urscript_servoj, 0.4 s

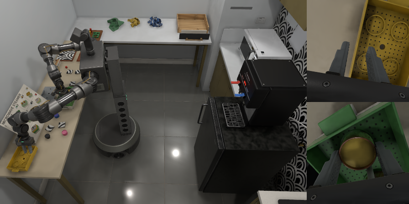R joints 99 -11 -111 108 -64 -1 -35, 373 53 81, 3 4 -100, 88 -47 0, 57. L joints 101 46 -125 74 -72 -7 15, 580 561 104, 9 37 -93, 97 -22 0, 30. Torso joints 753. Base. Camera -198 1453 1522, -11 -64 -76, -99 17 0
servoj([1.7199, -0.1851, -1.9427, 1.8835, -1.1203, -0.0219, -0.6094]) # right
rq_move(122) # right
servoj([1.7705, 0.8099, -2.1875, 1.2962, -1.2505, -0.1191, 0.2651]) # left
rq_move(186) # left
set_torso([0.753])
set_base([0.000, 0.000, 0.0000])

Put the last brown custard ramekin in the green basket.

rq_move(97) # right
